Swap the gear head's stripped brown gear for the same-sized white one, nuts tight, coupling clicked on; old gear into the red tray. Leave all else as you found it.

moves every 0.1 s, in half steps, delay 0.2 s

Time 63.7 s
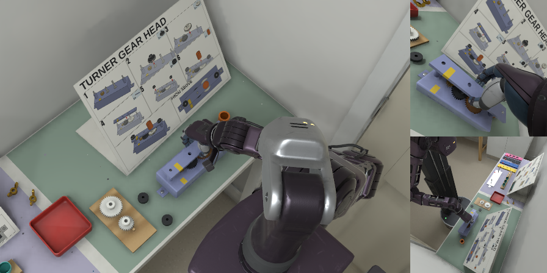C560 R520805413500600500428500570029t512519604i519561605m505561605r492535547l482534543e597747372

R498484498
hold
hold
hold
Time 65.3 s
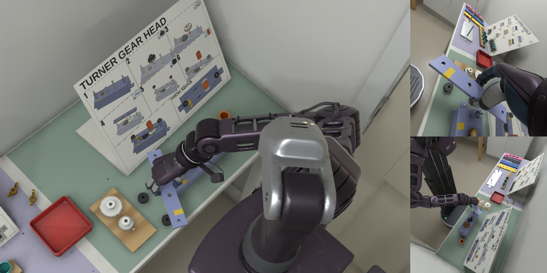C560 R502802384501600500409501459029t512519604i519561605m505561605r492536547l482535543e586737392

R491576487500456500500
R496568494
R500552498
R500536498
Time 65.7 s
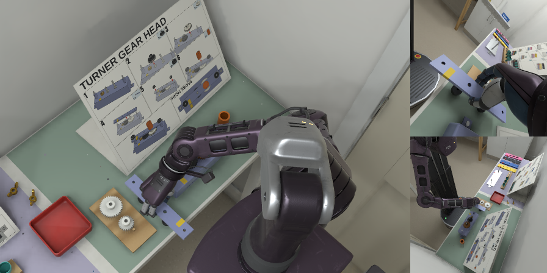C560 R498816378501600500431500428029t512519604i519561605m505561605r492536547l482535543e572743393

R500520498
Rt502513497i500494499m499493498
R498502498t500505499i500498499m500498499
Rt500499500i500501500m500501500
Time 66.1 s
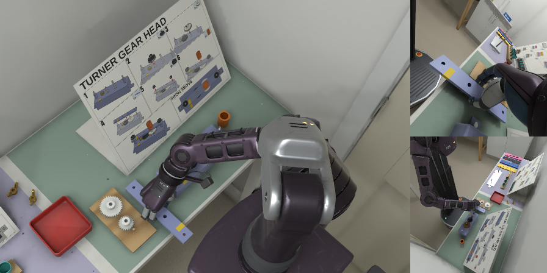C560 R498822378500600500431500427029t512519604i519561605m505561605r492536547l482535543e569746390

R500500498t500497500i500503500m500503500
Rt500495500i500505500m500505500
Rt500492500i500507500m500507500r500500503l500498502
Rt500494500i500504500m500504500r500499503l500499502
Rr500498506l500499504
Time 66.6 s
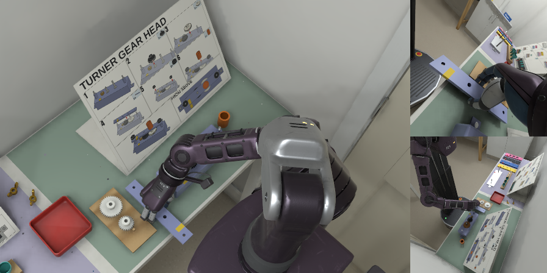C560 R498822378500600500431500427036t512516604i520564605m505564605r492536547l482535543e569746390

Rr500500504l500499502
Rr500500503l501498503
R500480500500506500500t500506500i500495500m500495500r500500504l501499504
R500446500500516500500
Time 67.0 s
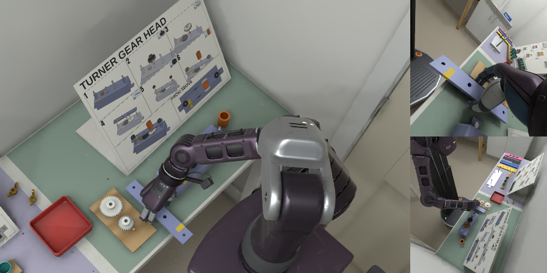C560 R499822378500600500431500427045t512510604i520568605m505568605r492534552l482534546e569746390

R504418508500532500500
R515406521500552500500t500501500i500500501m500499500
R529414542500566500500t501507499i500497500m500497499r500500499l500500499
R542430562500572500500t500502500i500499500m500499500l500500499
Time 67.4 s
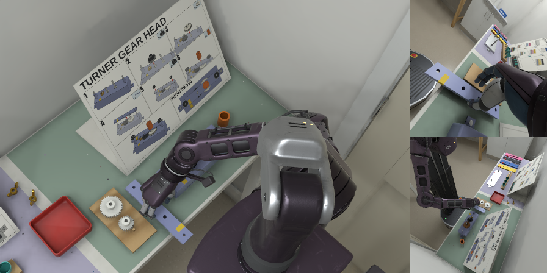C560 R499814379500600500424500435036t512515604i520564605m505564605r492534556l482533550e574743392

R551454577500574502500t501509499i500495499m500495499r500500498
R555474585500574502500t500501500i500498500m500499500r500499500
R557490589500574500500t500497501i500500501m500500501r500500501l500500501
R558496591500572500500i500501501e551484475
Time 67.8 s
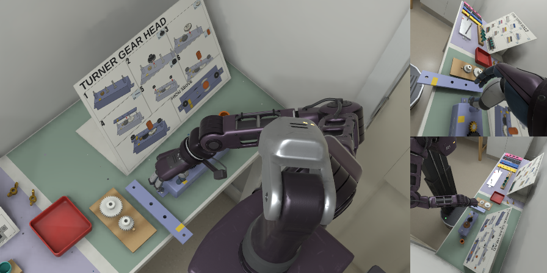C560 R506800390500600500403500474029t513520604i520562605m505561604r492534555l482533549e589734394

R558502591500572500500i500501500
R560506593500574500500
R549522575500566500500
R531546548500550498500
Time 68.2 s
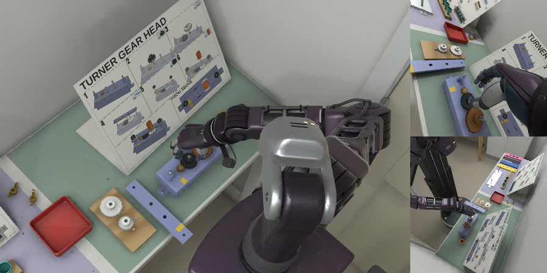C560 R517799407500600500402500522032t513517605i520561606m505561605r492534556l482533550e600730389

R513560523500532498500
R504556508
R500538500t500513500i500488500m500488500
R500522498
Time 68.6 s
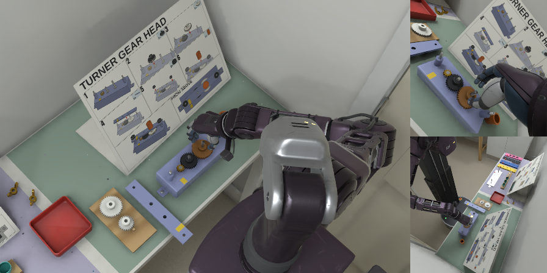C560 R524806418500600499416500554032t513517605i520562605m505561605r492534556l482533550e601736383

Rt500507500i500491500m500491500
Rt500507498i500499499m500498498r500500499l500500499
R498502498t501514495i499497498m500495497r500500497l500500498
Rt502520492i499494497m500493495l501500498
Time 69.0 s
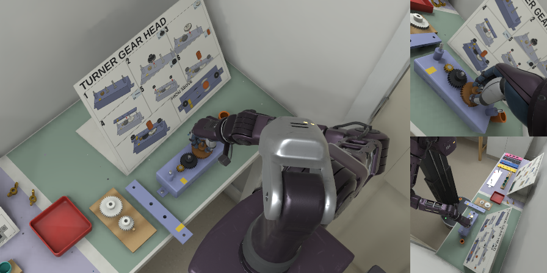C560 R524811418500600500417500556016t513525606i520552606m505553606r492534556l482533550e599739381

Rt502518494l501500498
Rt502518494i499492498m499491497r500500498l501501498
Rr500500498
Rr500500498l500500498
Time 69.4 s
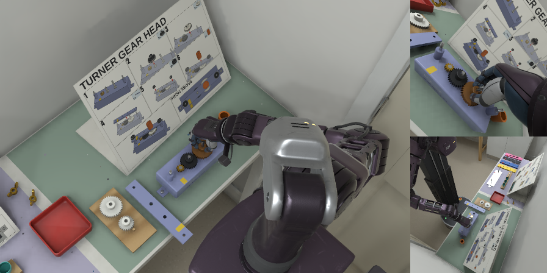C560 R524811418500600500417500556014t513527604i520552605m506553604r492534553l483533548e599739381

Rr500500498l500500498
hold
R498494498r499500498l500500498
R498488498
R498474500
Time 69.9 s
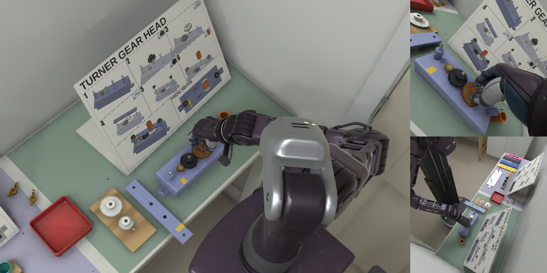C560 R524811418500600500417500556013t513526604i520552605m504552605r492534550l482533545e599739381

R498462498r500501498l500501499
R498448498
R498440498
R498438498
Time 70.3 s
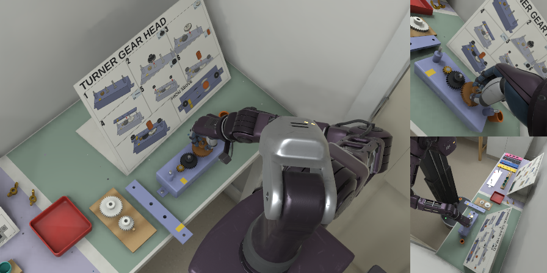C560 R524807418500600500417500556013t513526604i520552605m504552605r491534548l482534544e601737382

R498442498
R498462498
hold
hold
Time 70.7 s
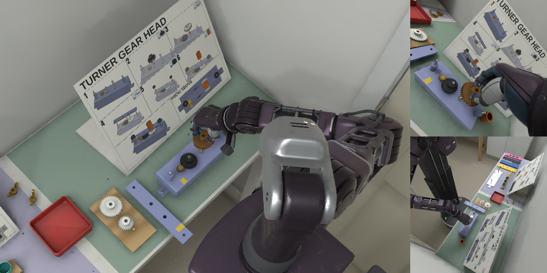C560 R524796418500600500417500556013t513527604i520552605m504552605r492535547l482534543e604731385

Rt500517493r500501499l500501499
hold
R479498489502498500500
R448498469502494500500
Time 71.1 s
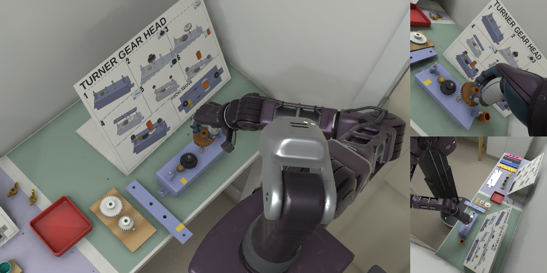C560 R524794418500600500417500556013t513527604i520552605m504552605r492535547l482535543e604730385

R417500449500490500500
R400500440500486500500
R394498436500486500500
R396498436500486500500
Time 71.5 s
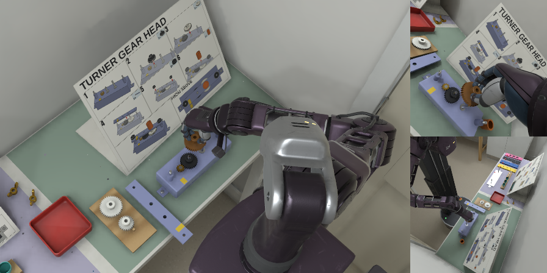C560 R516794413500600500415500553013t513527604i520552605m504553605r492536547l482535542e599736384

R396498436500486500500
R398500438500486500500
R396500436500486500500
R398498436500486500500
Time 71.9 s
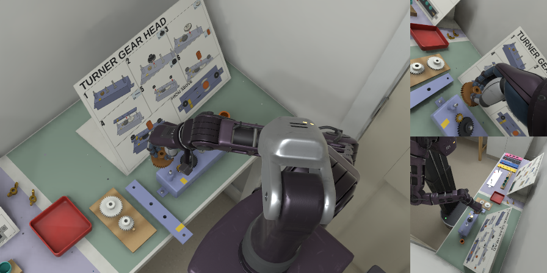C560 R497794402500600500411500545013t513527604i520552605m504553605r492536547l482535542e584748382

R396498436500486500500
R398498436500486500500
R398498438500486502500
R398498438500486502500
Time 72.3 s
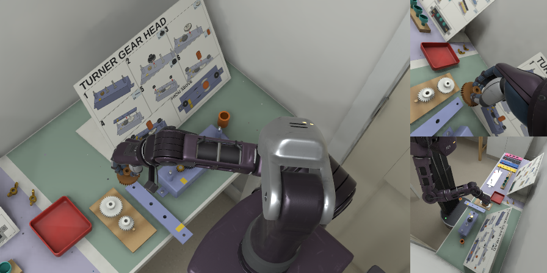C560 R477794390501600500407501536013t513527604i520552605m504553605r492536547l482535542e565755378

R398506438500486500500
R400514436500486500500
R408534441500486500500
R423558451500486502500t501516495i498492497m501491496
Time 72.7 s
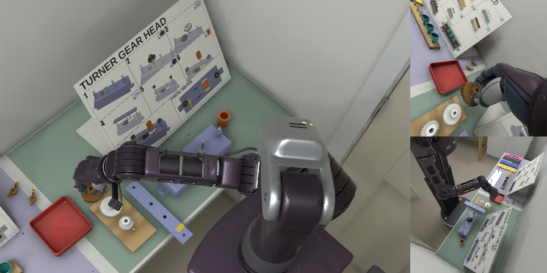C560 R458794378500600500404500527013t513527604i520552605m504553605r492536547l482535542e546757374

R446574465500488502500
R469576480500490502500
R487558491
R498532498
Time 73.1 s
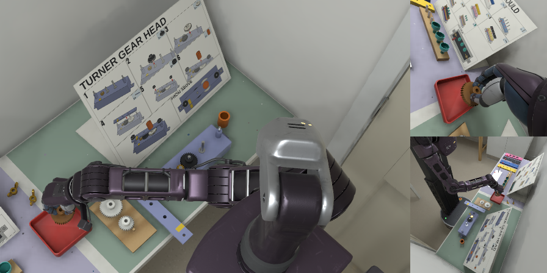C560 R442803369501600500402501519013t513526604i520552605m506553605r492536547l482535542e532756367

R502510500500498502500
R502502500
hold
R500502498
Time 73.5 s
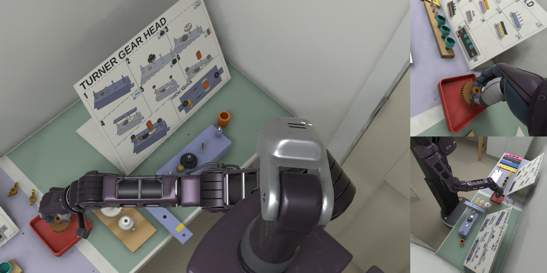C560 R441811368500600500401500516014t512526604i520552605m506552605r492536547l482535542e529756365

R496518502
R492534504
R492544504
R496540502
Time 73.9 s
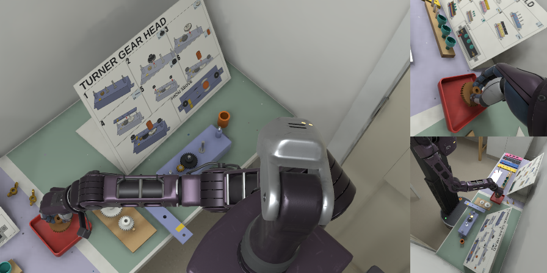C560 R441812368500600500401500515014t512526604i520552605m506552605r492536547l482535542e529756365

R500534500
R502524498
R500514498
R500506498t501514496i499495498m499494497
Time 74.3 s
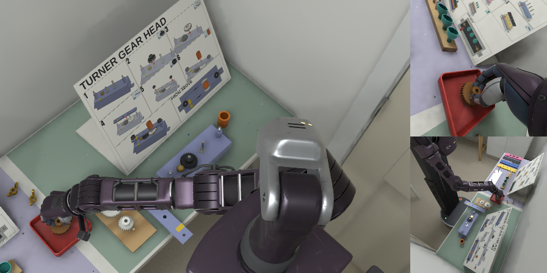C560 R440820369500600500401500515014t512526604i520552605m506552605r492536547l482535542e526755363

Rt500505499i500498499m500498499
R500502498t500499500i500501500m500501500
Rt500497500i500503500m501503500
R500500498t500495500i500505500m500505500
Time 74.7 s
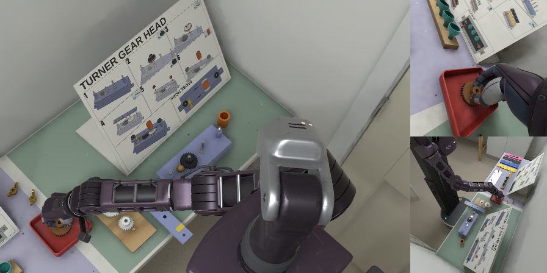C560 R440822369500600500401500515014t512526605i520552605m505553605r492536547l482535542e525755363

Rt500491500i500510501m500509500r500500501l500499503
R500498498t500493500i500507501m499507500r500499505
Rt500496500i500504500m499504500r500499504l501498505
Rr500499506l500499502
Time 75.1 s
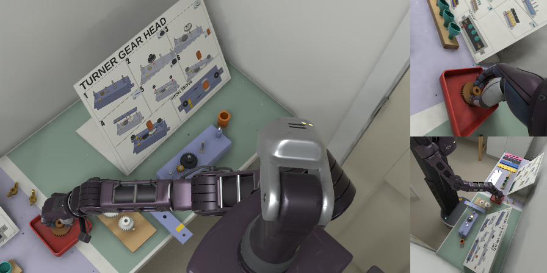C560 R440822369500600500401500515025t512520605i520558605m506558605r492536547l482535543e525755363

Rm500499500l501498503
R506484502502502498500r500499504
R516458505500504498500r500500502l501499502
R541452516500508500500l500500501
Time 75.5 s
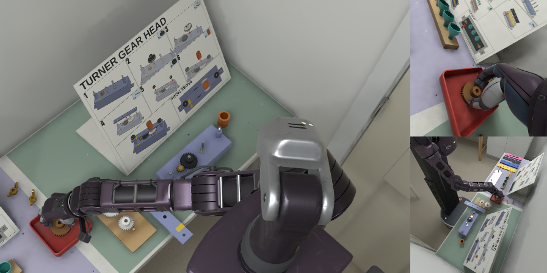C560 R440822369500600500401500515033t512516605i520562605m505562605r492534553l482533547e525755363

R572468532500514500500e584520529
R597490542500518500500l500501501
R605500546500518500500
R597502542500516500500
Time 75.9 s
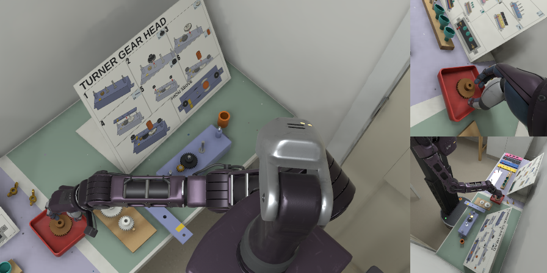C560 R446815372500600500402500520033t512516605i520562605m505561605r492534555l482532549e535758366

R582502535500514498500
R555500523500512498500
R527500510
R506500502
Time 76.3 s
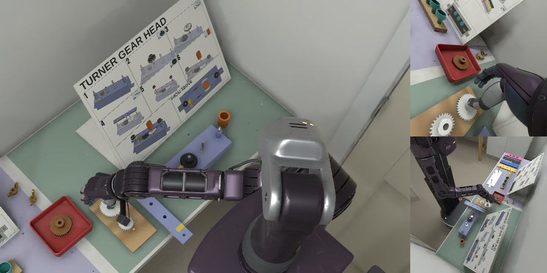C560 R465815380500600500405500531033t512516605i520562605m505561605r492534555l482533550e553760369

hold
hold
R500514498
R502526496
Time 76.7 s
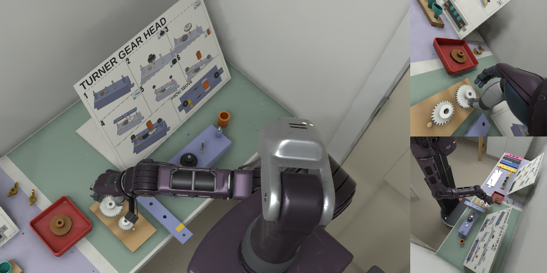C560 R468815381500600500406500534033t512516605i520562605m505561605r492534555l482533550e556760370

R502530496
R500526496t500507500i500495500m500494500
R498518498t500513500i500489500m500488500
R498510498i500489500m500488500
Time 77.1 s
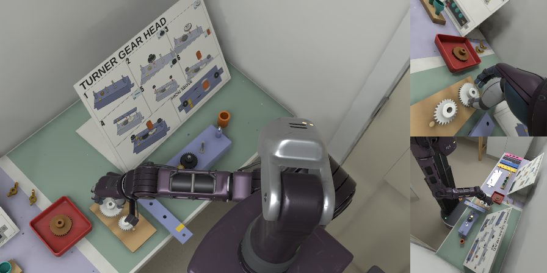C560 R469819381501600500406501534033t512516605i520562605m505561605r492534555l482533550e556760369

Rt501503499i500499500m500498499
Rt501508497i499500499m500498498r500500499l500500499
Rt502515494i499497498m500495496r500500497l500500498
Rt501517494i499494498m499492496
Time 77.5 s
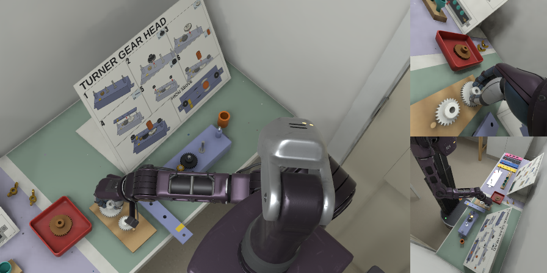C560 R469821381500600500406500533016t512524605i520553605m505553606r492534555l482533550e555761368

Rt501515495i499494498l501500498
Ri499493498m500491497r500500498l501501498
Rr500500498
Rt500509497i500496499m500494498r500500498l500500498
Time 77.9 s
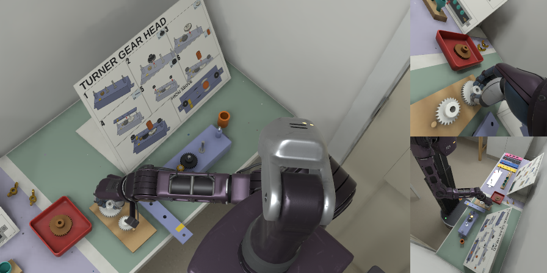C560 R469821381501600500406500534014t513527604i520554605m505554604r492534552l482533548e555761368

Rr500500498l500500498
R500488498r500500498
R500464498r500500498l500500498
R504434502500502500500
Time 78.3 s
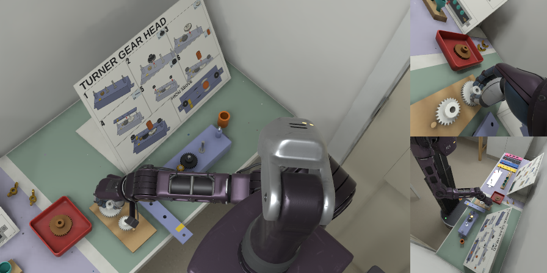C560 R469821381500600500406500534015t513526604i520553605m505553605r492534550l482533545e555761368

R512408507500506500500
R531402520500508500500t500511497i499496499r499501499l500501499
R552410533500510500500t500513496i499495498m500493497
R571434546500510500500t500514495i499494498m500492497
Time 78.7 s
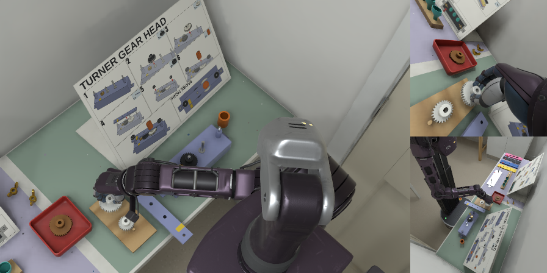C560 R470810382500600500406500535014t513526604i520553605m505553605r492534548l482533544e558760370

R586458557500510500500t501515495r500501499l500501500
R594478562500510500500
R596490564500512500500r500501499e592454532
R596498562500512498500
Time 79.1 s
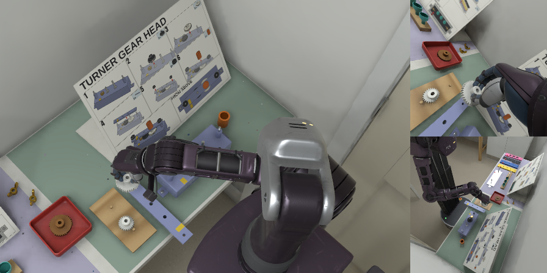C560 R482796390500600500409500541014t512527604i520553604m505553605r491535547l482535543e570756376

R596500562500510498500
R596500564500510500500
R596500566500510500500
R592500563500510500500
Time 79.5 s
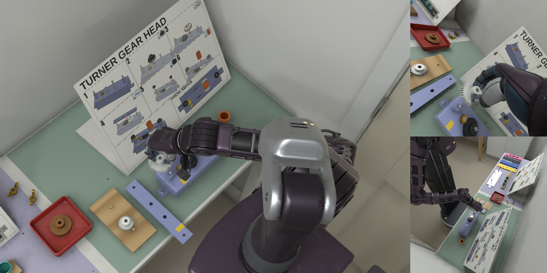C560 R501795402500600500412500548014t512527604i520553604m505553605r491536547l482535543e587747381

R581500553500510498500
R563506540502508498500
R542518528502506498500
R521520515
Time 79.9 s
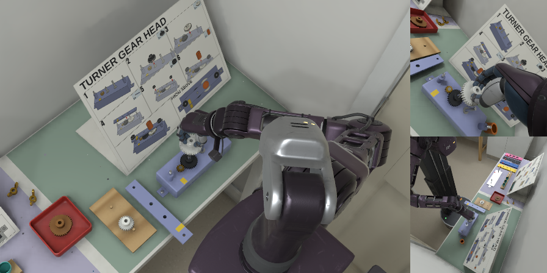C560 R518795414500600500415500553014t512527604i520553604m505553605r491536547l482535543e601735385

R508514506500502500500
hold
hold
hold
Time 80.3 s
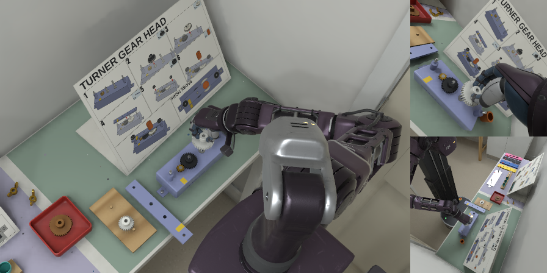C560 R524798418500600500417500556014t512527604i520553604m505553605r491536547l482535543e603732385

R498502496504500500500
R500504496506500500500
R500506496506500500500
R500506498
R498508498
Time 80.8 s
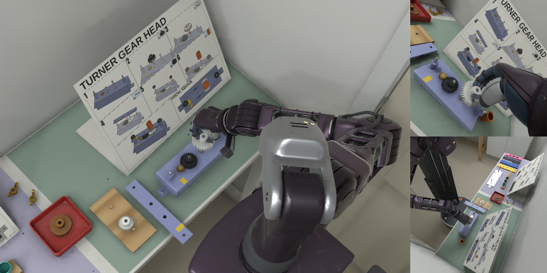C560 R524799418500600502417499556014t512527604i520553604m505553605r491536547l482535543e603733384

R498508498
R498506498
hold
hold
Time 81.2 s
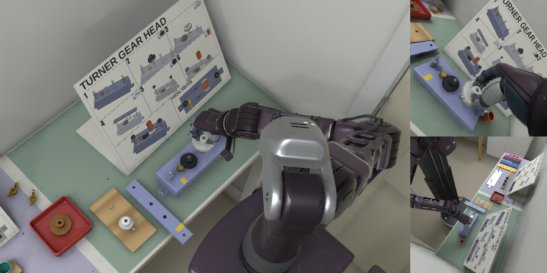C560 R525800418500600503417498556014t512527604i520553604m505553605r491536547l482535543e603734383

Rt503514495i499493498m500491496
hold
R498506498
R498518498
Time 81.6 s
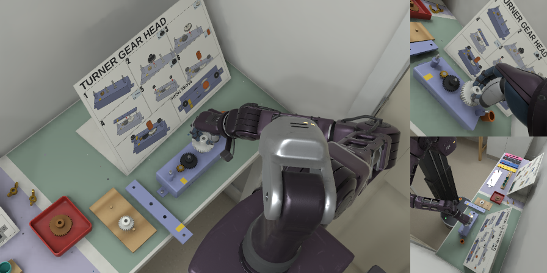C560 R525801418500600503417498556014t512527604i520553604m505553605r491536547l482535543e603734382

R498528498
R498530500
R498530498
R498532498
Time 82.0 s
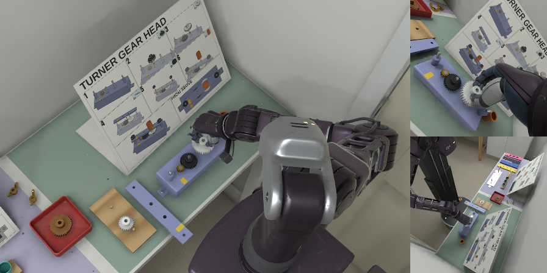C560 R525804418500600503417498556014t513527604i520553604m505553605r491536547l482535543e602736382

R500528498
R498518498
R498508498
hold
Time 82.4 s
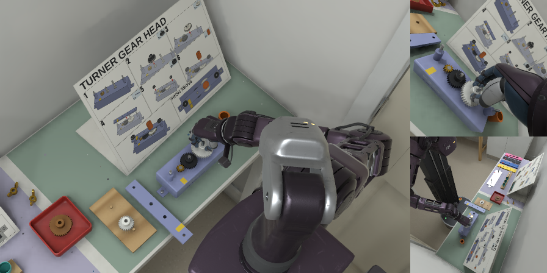C560 R525810418500600503417499556014t513527604i520552604m505553605r491536547l482535543e600739380

Rt501515496
hold
hold
R500500498t501511497i499495499m500494498
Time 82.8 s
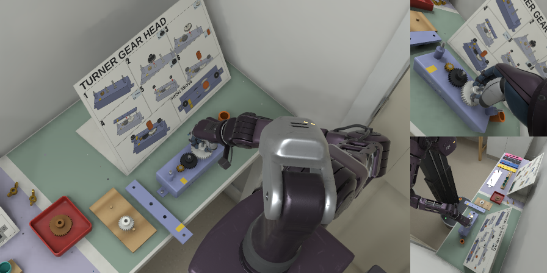C560 R524811418500600503417498556014t513527604i520552604m505553605r491536547l482535543e600740380

R500502498t501504499i500498500m500498500
Rt500499500i500501500m500501500
R498494498
R498464498500496500500t500498499i500502499m500502499
